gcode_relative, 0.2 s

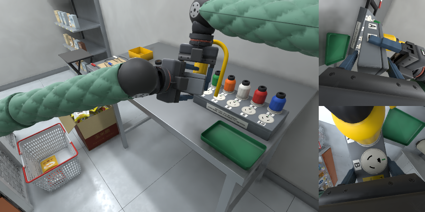R 708 -478 1092, -23 17 -96, -40 -92 -7, 75. L 687 -468 1110, 53 -73 -43, 39 -25 89, 78. Camera 225 -347 1382, 80 -3 -60, -8 -99 -6

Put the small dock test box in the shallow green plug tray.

T1 G91 G1 X0.0 Y-0.1 Z0.0 A0.0 B0.0 C0.0 S65.0
T2 G91 G1 X-13.7 Y18.8 Z11.2
